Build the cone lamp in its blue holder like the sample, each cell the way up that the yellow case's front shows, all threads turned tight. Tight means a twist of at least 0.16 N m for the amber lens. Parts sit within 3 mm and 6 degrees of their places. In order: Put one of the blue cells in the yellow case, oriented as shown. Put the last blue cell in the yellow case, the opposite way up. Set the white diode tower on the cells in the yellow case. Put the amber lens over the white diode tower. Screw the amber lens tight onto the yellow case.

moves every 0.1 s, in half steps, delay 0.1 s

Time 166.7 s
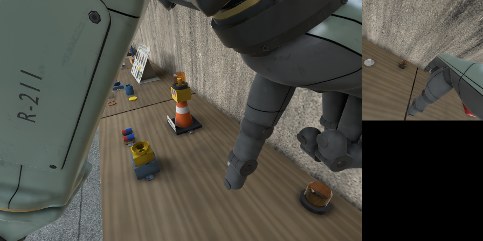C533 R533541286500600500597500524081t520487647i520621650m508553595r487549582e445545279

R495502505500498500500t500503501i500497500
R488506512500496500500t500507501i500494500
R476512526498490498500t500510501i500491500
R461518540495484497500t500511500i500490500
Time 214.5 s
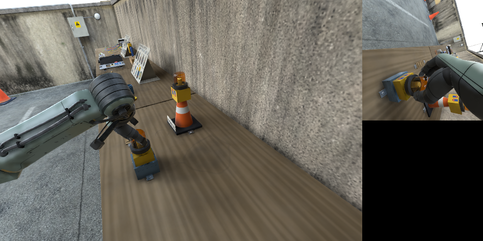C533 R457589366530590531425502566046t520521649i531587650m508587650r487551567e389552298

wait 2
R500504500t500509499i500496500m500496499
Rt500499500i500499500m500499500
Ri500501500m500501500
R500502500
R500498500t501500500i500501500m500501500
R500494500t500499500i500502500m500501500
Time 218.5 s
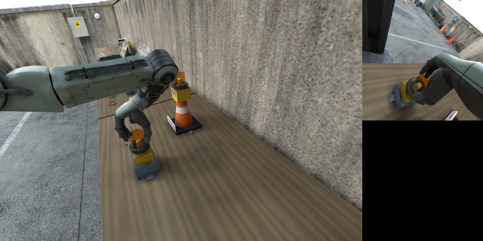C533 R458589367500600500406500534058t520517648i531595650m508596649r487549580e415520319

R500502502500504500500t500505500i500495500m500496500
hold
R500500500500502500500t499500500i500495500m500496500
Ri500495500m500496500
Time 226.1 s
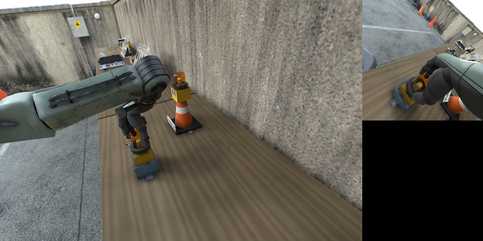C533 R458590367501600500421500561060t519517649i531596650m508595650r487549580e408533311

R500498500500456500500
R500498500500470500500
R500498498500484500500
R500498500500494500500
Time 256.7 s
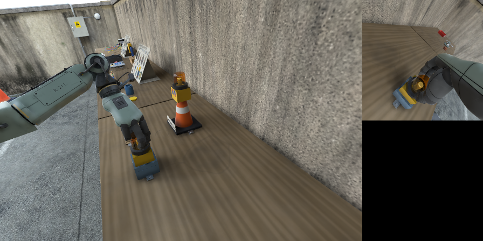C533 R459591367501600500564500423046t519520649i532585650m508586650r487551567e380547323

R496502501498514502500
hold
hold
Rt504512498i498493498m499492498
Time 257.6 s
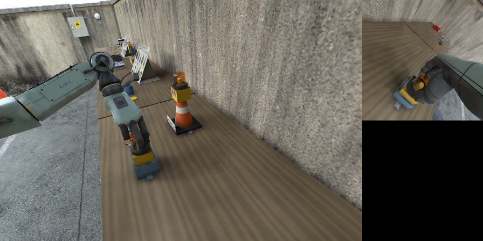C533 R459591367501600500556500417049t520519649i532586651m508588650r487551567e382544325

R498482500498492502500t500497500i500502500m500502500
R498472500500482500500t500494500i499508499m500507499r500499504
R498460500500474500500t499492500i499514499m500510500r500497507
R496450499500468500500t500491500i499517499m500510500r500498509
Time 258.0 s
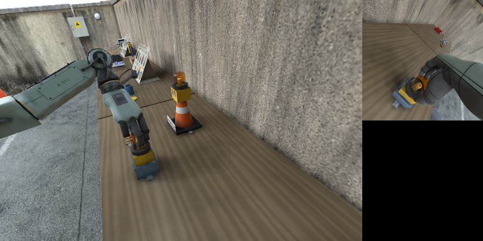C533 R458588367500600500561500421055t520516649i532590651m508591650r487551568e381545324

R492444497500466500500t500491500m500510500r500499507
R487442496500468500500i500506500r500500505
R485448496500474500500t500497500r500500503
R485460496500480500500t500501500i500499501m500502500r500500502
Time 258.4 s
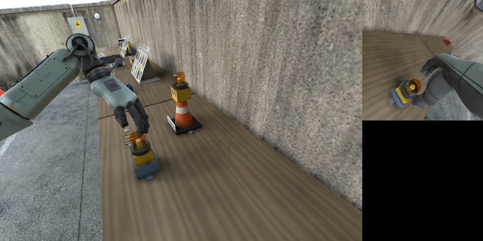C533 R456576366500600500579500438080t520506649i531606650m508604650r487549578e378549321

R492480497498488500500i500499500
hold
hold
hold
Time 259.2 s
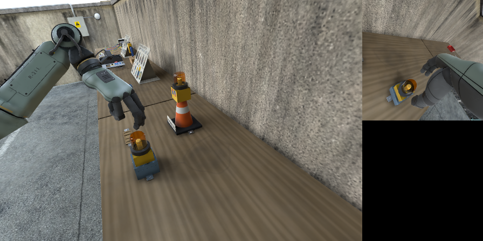C533 R455570366500600500585500447080t520506649i531606650m509606650r487549579e376550320

hold
hold
hold
hold
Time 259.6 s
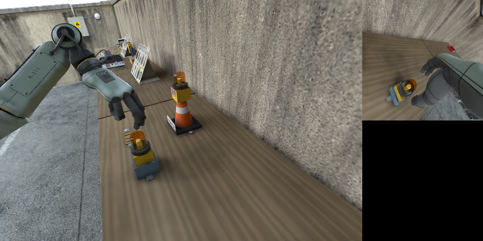C533 R455570366500600500585500447080t520506649i531606650m509606650r487549579e376550320

hold
hold
hold
hold
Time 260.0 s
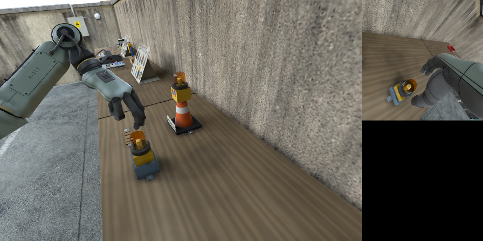C533 R455570366500600500585500447080t520506649i531606650m509606650r487549579e376550320

done
